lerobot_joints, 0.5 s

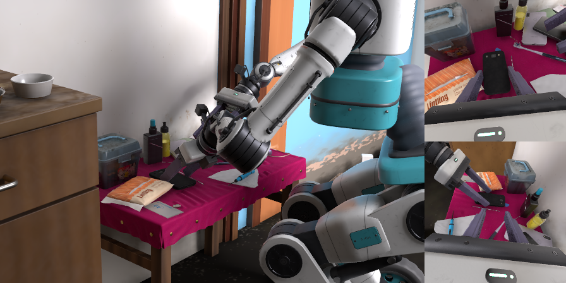R joints 30 63 -67 107 -86 17 -44, 450 -147 88, 43 69 -57, 85 -53 0, 50. L joints 34 25 -78 97 3 -51 -126, 486 -15 21, 61 -37 -70, -52 -86 0, 68. Torso joints 88. Base. Camera -95 1618 706, 27 -91 -32, -96 -29 2
{"right_j1.pos": 30.2, "right_j2.pos": 63.1, "right_j3.pos": -67.4, "right_j4.pos": 107.0, "right_j5.pos": -86.5, "right_j6.pos": 16.7, "right_j7.pos": -44.2, "right_grip.pos": 39, "left_j1.pos": 34.3, "left_j2.pos": 24.8, "left_j3.pos": -77.9, "left_j4.pos": 97.2, "left_j5.pos": 3.3, "left_j6.pos": -50.6, "left_j7.pos": -125.8, "left_grip.pos": 53, "t1.pos": 88.0, "forward.pos": 0.0, "left.pos": 0.0, "turn_left.pos": 0.0}

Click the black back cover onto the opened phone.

{"right_j1.pos": 30.3, "right_j2.pos": 63.2, "right_j3.pos": -67.4, "right_j4.pos": 107.1, "right_j5.pos": -86.5, "right_j6.pos": 16.7, "right_j7.pos": -44.1, "right_grip.pos": 39, "left_j1.pos": 34.8, "left_j2.pos": 25.0, "left_j3.pos": -77.9, "left_j4.pos": 97.9, "left_j5.pos": 4.2, "left_j6.pos": -51.1, "left_j7.pos": -125.9, "left_grip.pos": 45, "t1.pos": 87.8, "forward.pos": 0.0, "left.pos": 0.0, "turn_left.pos": 0.0}
